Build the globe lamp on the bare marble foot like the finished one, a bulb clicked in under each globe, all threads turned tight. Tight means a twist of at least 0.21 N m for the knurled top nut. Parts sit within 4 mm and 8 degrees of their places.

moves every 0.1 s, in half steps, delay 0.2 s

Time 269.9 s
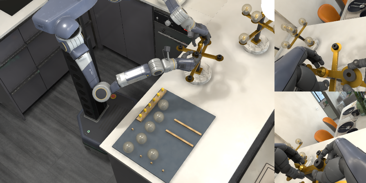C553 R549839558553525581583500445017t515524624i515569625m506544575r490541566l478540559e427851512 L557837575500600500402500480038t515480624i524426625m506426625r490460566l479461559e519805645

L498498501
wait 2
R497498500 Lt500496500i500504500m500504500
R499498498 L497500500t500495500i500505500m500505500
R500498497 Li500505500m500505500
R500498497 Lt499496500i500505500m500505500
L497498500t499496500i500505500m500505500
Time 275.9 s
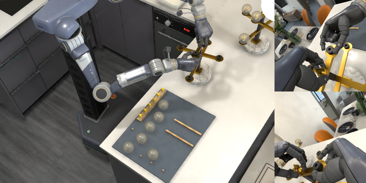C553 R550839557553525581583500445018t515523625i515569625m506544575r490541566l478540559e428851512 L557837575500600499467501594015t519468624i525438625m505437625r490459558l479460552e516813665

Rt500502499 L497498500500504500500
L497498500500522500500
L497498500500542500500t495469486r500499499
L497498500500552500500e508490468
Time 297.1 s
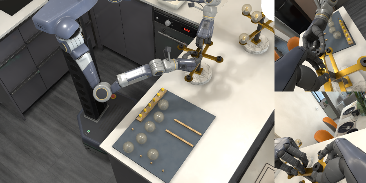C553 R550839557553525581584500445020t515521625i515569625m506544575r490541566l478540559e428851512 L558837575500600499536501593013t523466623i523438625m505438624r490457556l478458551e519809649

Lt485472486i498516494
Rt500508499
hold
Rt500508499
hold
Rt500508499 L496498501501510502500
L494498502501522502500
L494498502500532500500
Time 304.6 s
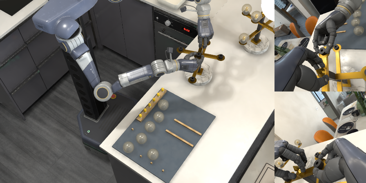C553 R553839556553525581583500445012t516530624i515569625m506544575r490541566l478540559e430849511 L558836574500600500492500600025t520472623i523433625m504431624r490457556l478458552e517811660

Rt500499500 Lr500503504l500502504
Rt500498500 Li500501500r500502504l500500503
Rt500498500 Lt499500500
Rt500497501 Ll500500502
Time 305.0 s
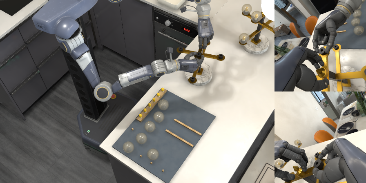C553 R553839556553525581583500445013t516529623i515569625m506544575r490541566l478540559e430849511 L558836574500600500492500600033t516477624i524429625m506429625r490460562l478461557e517811660

Rt500497501 Lr500499501
R495498504 Lr500499501
Lr500499501l501500501
hold
hold
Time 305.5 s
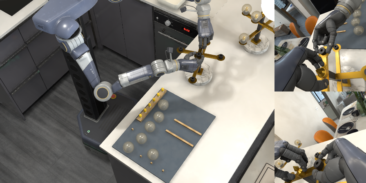C553 R553839556553525581583500445017t516525624i515569625m506544575r490541566l478540559e430849511 L558836574500600500492500600032t515477624i523430625m506430625r490460565l478461559e517811660

L497498500500474500500
L497500500500450500500t500498500i500502500m500502500
L496500501500440500500t500493499m500503499l500500499e495492526
L497500500500442500500t500497500m500503500l500501500
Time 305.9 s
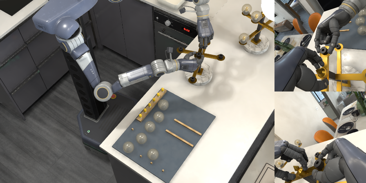C553 R553839556553525581583500445017t516525624i515569625m506544575r490541566l478540559e430849511 L558837574500600500479500598032t515477624i523430625m506430625r490460566l479461560e517811661

L499498498500464500500t500496500i500504500m501500500
L500498497t500497500
R500498497 Lt500496500i500504500
R502498496 Lt500497500i500498500
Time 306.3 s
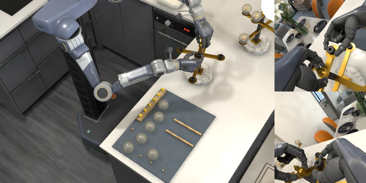C553 R552839556553525581583500445017t516525624i515569625m506544575r490541566l478540559e430849511 L558837574500600500449500586025t515472624i523433625m506431625r490460566l479461560e516810665

R502498496 Lt501489497i499505499m499506499r500500499l500499499
R502500499 L497498500499504498500t502476491i499512496m499512496r500500497l500500498
L497500500499524498500t503467484i498518494m499516493l501500497
R499498498 L497498500500544500500t503468485r500500497l501500497
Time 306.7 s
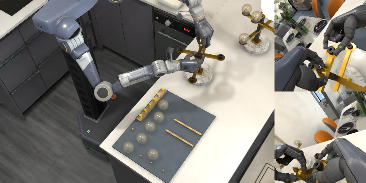C553 R553839555553525581583500445017t516525624i515569625m506544575r490541566l478540559e430849511 L558837574500600500449500586020t516469624i523434625m506433625r491460565l479461559e517810665

Rt499500500 L497498500500554500500t503468485i497518494m500516494r499500497
L499498498500556500500l500500498
R499500498 L498498497500556500500t500469486r500500497l500500498e508492464
L496498498500556500500t496476490i498513496m500510496l500499498
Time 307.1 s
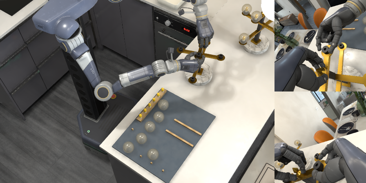C553 R554839555553525581584500445018t515524625i515569625m506544575r490541566l478540559e430848511 L558837574500600500479500598016t520466623i524436625m506435624r490460561l479461556e517812662

R499498498 L494498499500556500500t494476490r500499497l500499498
R500498500 L494498499500552500500t492473488i499515495m500510495l500499498
R500498500 L496498498500534500500t492470485i499516494m500512494l500499498
Lt490471486r500499499
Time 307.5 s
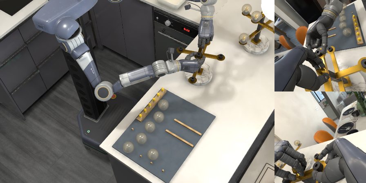C553 R554839555553525581583500445019t515523625i515569625m506544575r490541566l478540559e431848511 L559837574500600500520500598013t524465623i523437625m506437624r490459558l479460553e518810654

Rt500504499 Lt489471486l500499499
Lt488472486r500499499
R497498500t500505499 L494498499500502500500
L494498499500508500500t486472486r499499499
L493498500500514500500
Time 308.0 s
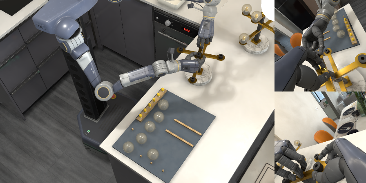C553 R554839555553525581584500445019t515522624i515569625m506544575r490541566l478540559e431848511 L559837574499600500529500596012t525464623i524438625m505437624r490458557l478459551e519809650

Rt500506499 L493498500502518499500t485472486
L493498500500518500500
L491498502500512500500
Rt501507499
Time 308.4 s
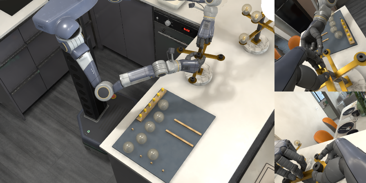C553 R554839555553525581584500445020t515522624i515569625m506544575r490541566l478540559e431848511 L559837574500600500536500593012t525464623i524437625m505437624r490457556l478458551e519808648

hold
Rt501508499
Rt500508499 L493498500501504502500
Rt500509499 L493498500501510502500
L491498502500514500500
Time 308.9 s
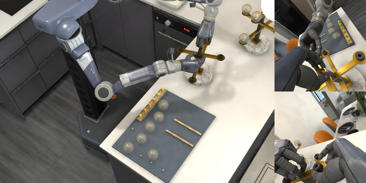C553 R554839555553525581584500445019t515522624i515569625m506544575r490541566l478540559e431848511 L558837574500600499540501592012t525464623i524437625m504437624r490457556l478458551e519807647

L491498502500516500500
Rt501509499 L491498502503518500500t484473486m502513494
Rt501510499
hold
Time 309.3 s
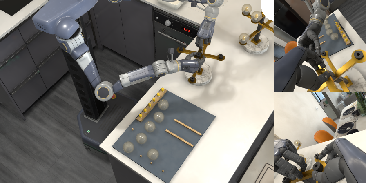C553 R554839555553525581584500445019t515523625i515569625m506544575r490541566l478540559e431848511 L558837574500600499547501588011t525463622i524437625m504437624r490457556l478458551e519806644

Rt501511498
hold
Lt495474487m501513493
R496498501 L492500503
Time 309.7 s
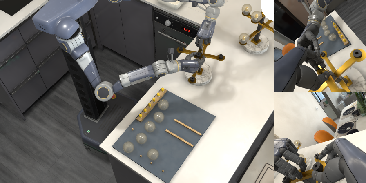C553 R554839555553525581584500445019t515523625i515569625m506544575r490541566l478540559e431848511 L559837574500600500549500587010t525462622i525437625m505437625r490457556l478458551e519805643

R493498500t501511497 L494500502t496475488i497515494m501513493
R491498502 Lt495485494i497509497m501508496r500501502l500500501
R491498502 Lt492503501i499499500m501498499r500502507l501502505
Rt500507498 L494498502500502500500t490517503i500492500m501491500r500501505
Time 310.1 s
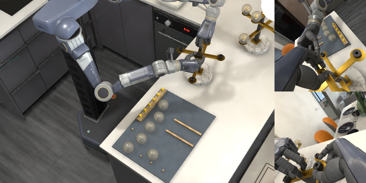C553 R553839555553525581584500445015t515526624i515569625m506544575r490541566l478540559e430849511 L559837574500600500550500587009t526461621i525437625m504437625r490457556l478458551e519805642

Rt500505499 Lt489520503i500491500m501490501r500501503l501502506
Rt500503499 Lt489519502m501492502r500500502
Rt500501500 L501504502t495509501m501497501l500500502
R499498498t500500501 Lt499501500m501500500r500500502l500500501
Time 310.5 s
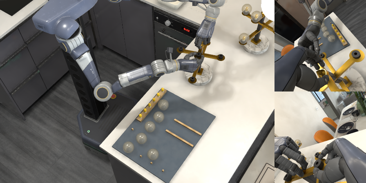C553 R552839556553525581584500445011t515530623i515569625m506544575r490541566l478540559e430849511 L558836574500600500551500586029t518474624i524430625m505429625r490459562l479461557e519805642

R497498500t500499500 Lt502497500r500500502
Rt500499500 Lr500500502
Li500501500r500500502
Rt500499500
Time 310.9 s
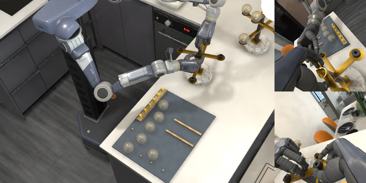C553 R553839555553525581583500445014t515527624i515569625m506544575r490541566l478540559e430849511 L558837574500600500551500586038t515480624i524427625m507427625r490460565l478461559e519805642

Rt500498501
Rt500497501
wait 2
R494498502
R492498503
hold
R493498500
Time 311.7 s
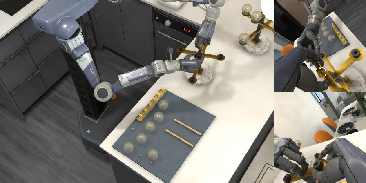C553 R553839555553525581583500445017t515525625i515569625m506544575r490541566l478540559e430849511 L558837574500600500551500586037t515480625i524427625m507427625r490460566l478461559e519805642

R491498502
R492498503
R492498503
R492498503
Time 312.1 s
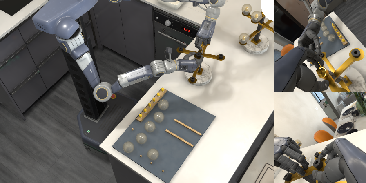C553 R552839556553525581583500445017t515525625i515569625m506544575r490541566l478540559e429850511 L559837574500600500551500586037t515480625i524427625m507427625r490460566l478461559e519805642

Ri500499500
Ri500498500
hold
Ri500497500
hold
R494498502
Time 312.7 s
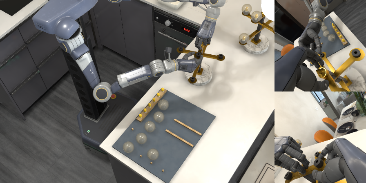C553 R551839556553525581583500445018t515524625i515571626m506544574r490541566l478540559e428851512 L559837574500600500551500586037t515480625i524427625m507427625r490460566l478461559e519805642

R492498503i500497499
R492498503i500496499
R492498503
R491498505i500495499
R490498503 L494498502
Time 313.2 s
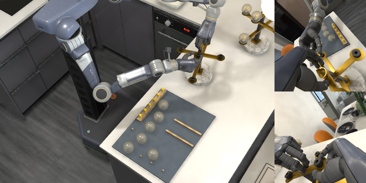C553 R550839556553525581583500445018t515524625i515571626m506544574r490541566l478540559e428851512 L559837574500600500551500586037t515480625i524427625m507427625r490460566l478461559e519805642

Ri501494499
Ri501493499
hold
hold
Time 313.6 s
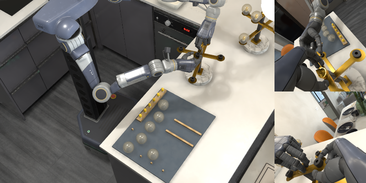C553 R550839556553525581583500445018t515524625i515571626m506544575r490541566l478540559e427851512 L558837574500600500551500586037t515480625i524427625m507427625r490460566l478461559e519805642

R497498502t500495500i500498499
R498498501i500499499
Ri500500499
Rt500499500i500501500
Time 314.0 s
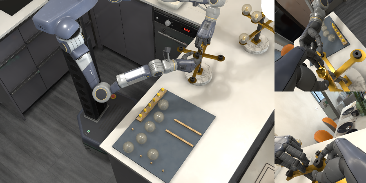C553 R550839556553525581583500445020t515522625i515570625m506544574r490541566l478540559e427851512 L558837574500600500551500586037t515480625i524427625m507427625r490460566l478461559e519805642

Ri500501500
Ri500501500
Ri500502501
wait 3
R500498500 L498500501500464500500t500497499m500502499e499512544
R503498500 L497500500500428500500t500499500m500501500
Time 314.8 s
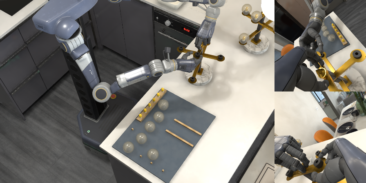C553 R550839556553525581583500445024t515520625i515573626m506544574r490541566l478540559e428851512 L558837574500600500551500586037t515480625i524427625m507427625r490460566l478461559e519805642

R502498503 L495500504500410500500t500494499i500502500m500503499
R501498502 L494500502499404498500t501484497i499507499m499507498r500500497l501499498
R502498499 L494500499497402500500t500501500i500499500m500500501r501500500l501500499e490506559
R502498496t500502500i500497500 L495500496498404501500t500504501i500499500m500499501r500500501l500500501e493502533
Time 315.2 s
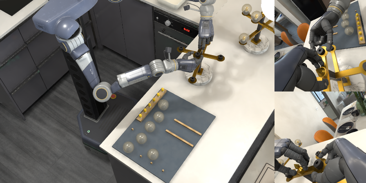C553 R551839556553525581583500445024t515520625i515573626m506544574r490541566l478540559e428851512 L559837574500600501500499600031t515475624i524429625m506429625r490460566l478461559e518810656

Rt500506499i500494499 L496500495500404500500t500502500i500500501m500500501e498504507
Rt501517496i501483496m500500497r500500498l501500499 L496500495500404500500t501487497i500507499m500506498r500500498l500500499
R498498501t500506499i500494499m500500499r500499500l501500500 L498498497499426498500t500499501i500502500m500503500r500501500l501500500
Rt500497501i500504501m500500501 L498496497499464498500t500505501i500504500m500504500r500500501
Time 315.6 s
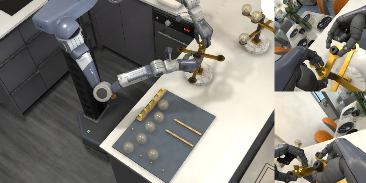C553 R552839556553525581583500445017t515524624i515569625m506544574r490541566l478540559e429850511 L558837574500600500434500575027t515473623i523430625m506431625r490460566l478461559e516811664

Rt500495502i499507502r500500501 Lm500498501l500500501
Rt500496501 L497500500501498502500i500504500
Rt500499500i500501500 Li500504500
Li500504500
